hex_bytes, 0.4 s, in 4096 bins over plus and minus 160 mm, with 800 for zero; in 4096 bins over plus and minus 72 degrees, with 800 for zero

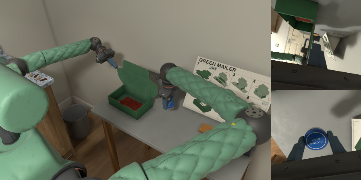R 112 895 977, 0 100 0, 65 0 76, 55. L -187 846 1298, 63 47 -62, 70 0 71, 0. Base. Camera 1007, -5 63 78, 100 7 0

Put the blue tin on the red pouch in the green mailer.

C365647E5800800800A857FA7FC801800800800FFF800800800
